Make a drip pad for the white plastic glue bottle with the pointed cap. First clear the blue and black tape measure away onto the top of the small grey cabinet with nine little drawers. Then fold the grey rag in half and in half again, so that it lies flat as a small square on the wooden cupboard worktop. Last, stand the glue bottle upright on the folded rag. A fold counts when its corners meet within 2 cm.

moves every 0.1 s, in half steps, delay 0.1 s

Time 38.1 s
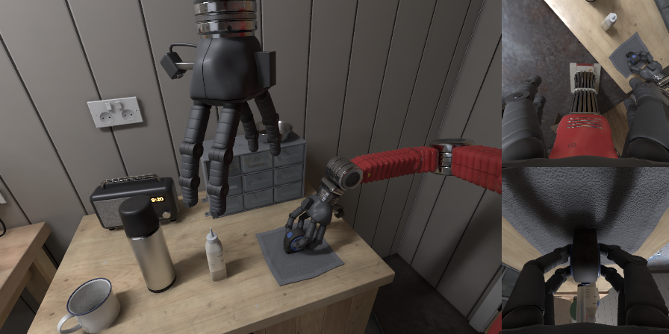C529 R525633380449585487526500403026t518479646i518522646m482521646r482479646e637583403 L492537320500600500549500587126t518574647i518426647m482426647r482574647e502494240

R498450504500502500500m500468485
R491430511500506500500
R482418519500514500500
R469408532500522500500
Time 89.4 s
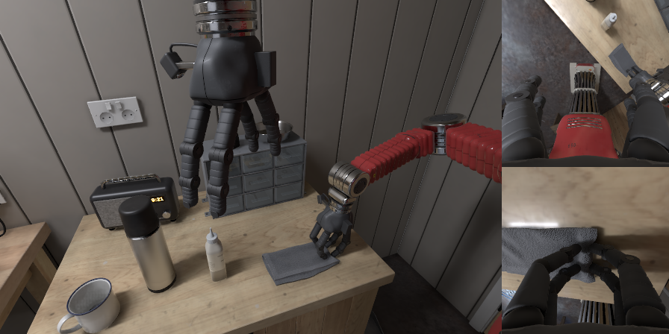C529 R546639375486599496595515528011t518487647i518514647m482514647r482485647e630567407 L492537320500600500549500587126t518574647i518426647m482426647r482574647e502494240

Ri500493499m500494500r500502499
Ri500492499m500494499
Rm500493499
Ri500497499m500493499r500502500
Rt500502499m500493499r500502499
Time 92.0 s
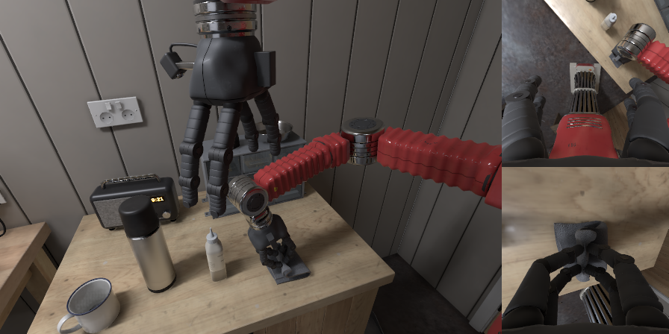C529 R512632365533594510590466527003t518491645i518509648m482504645r482487646e566562392 L492537320500600500549500587126t518574647i518426647m482426647r482574647e503494240

hold
R502498499
hold
R503496500
R507488502
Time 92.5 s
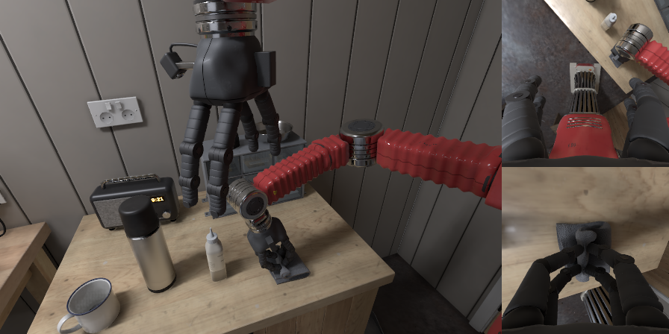C529 R511634365532594510590466527003t518491645i518509648m482504645r482487646e566563392 L492537320500600500549500587126t518574647i518426647m482426647r482574647e503494240

R513482502
R508492501
R504506499
R502510499
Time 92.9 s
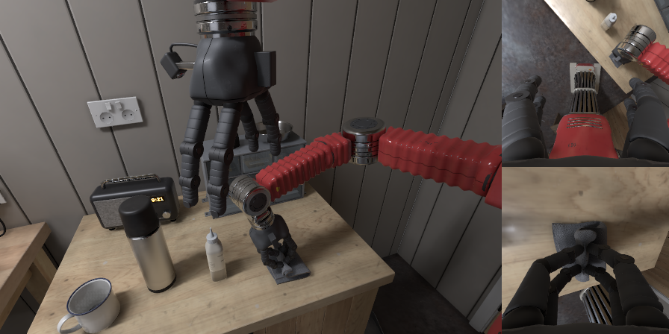C529 R512632365532594510590466527003t518491645i518509648m482504645r482487646e567562393 L492537320500600500549500587126t518574647i518426647m482426647r482574647e503494240

hold
hold
hold
Rt501486501i500506499m500506499r500493500
hold
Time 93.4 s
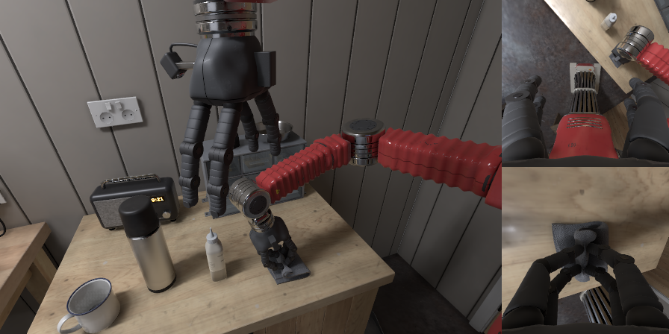C529 R513633365532594510590466527003t518491645i518509648m482504645r482487646e567563393 L492537320500600500549500587126t518574647i518426647m482426647r482574647e503494240

Rt501485502r500493500
Rt500489501i500506499m500509501r500491500
Ri500507500m500510502r500491501
Ri500508500m500510502r500491501
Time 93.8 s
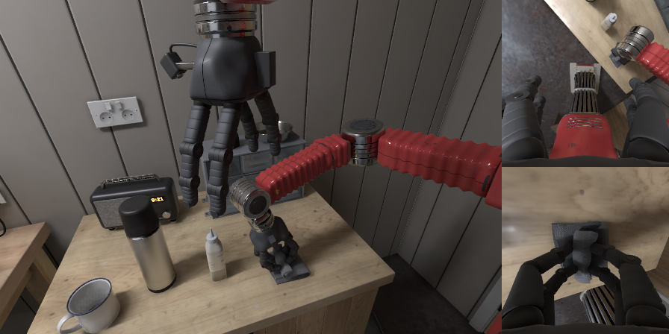C529 R513633365532594510590466527026t519473647i518515646m482513645r482478646e567563393 L492537320500600500549500587126t518574647i518426647m482426647r482574647e503494240

Ri500509500m500510501
Ri500509500m500510501r500497500
Ri500508500m500509500
hold
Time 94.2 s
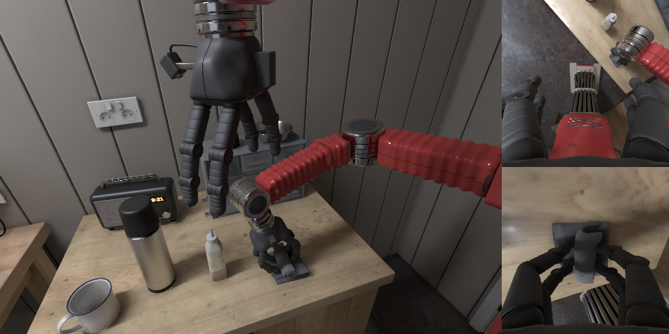C529 R513633365532594510590466527040t518471647i518527646m482526646r482471647e567563393 L492537320500600500549500587126t518574647i518426647m482426647r482574647e503494240

Rm500504500
hold
hold
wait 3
R489496496497500508500t500497500i500503500m500503500r500497500
